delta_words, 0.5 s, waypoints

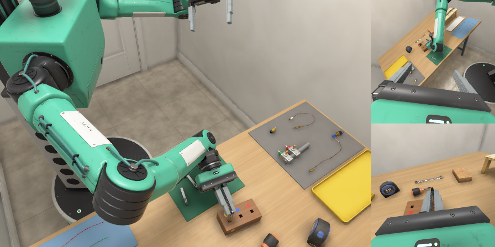R 119 753 321, 36 30 -88, -92 -2 -38, 7. L 72 442 776, 2 65 -76, -87 38 31, 110. Camera 842, -1 76 65, 100 1 0

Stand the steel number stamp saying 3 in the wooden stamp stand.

R down 8 cw 1 close 7 L right 0
